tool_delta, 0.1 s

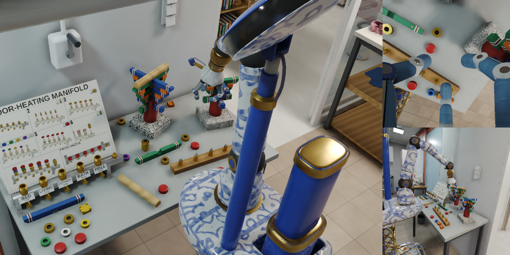R 135 976 1359, -18 97 19, 81 4 58, 46, tips 0 -31 146, 27 15 147, -27 15 147. Base. Camera 1964, 6 64 76, 100 -9 0

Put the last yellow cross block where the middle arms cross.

R486440512506496482500t500500501i500500500m500500500 B500500500
